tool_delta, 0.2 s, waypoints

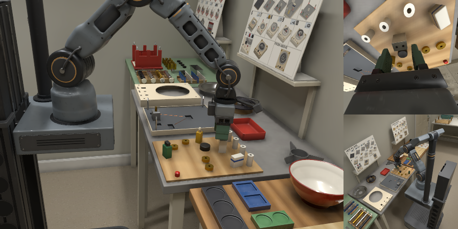R 175 425 868, 1 100 0, -8 0 -100, 49. Base. Camera 501, 2 40 92, 100 -5 0

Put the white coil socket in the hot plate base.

R507500523500500499500 B500500500
